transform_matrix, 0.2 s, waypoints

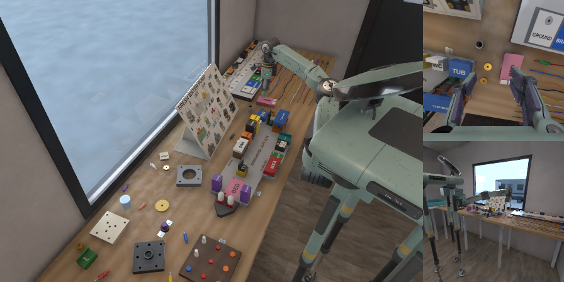R 745 -354 921, -1 1 -100, 52 -85 -1, 67. Base. Camera -27 766 1814, 53 -50 -69, -69 -72 0
matrix: 0.851 0.525 -0.007 0.745 0.525 -0.851 0.010 -0.354 -0.001 -0.012 -1.000 0.921; gripper: 0.067
base: 0.000 0.000 0.000

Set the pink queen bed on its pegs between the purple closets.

matrix: 0.912 0.409 0.001 0.768 0.409 -0.912 0.002 -0.404 0.002 -0.002 -1.000 0.874
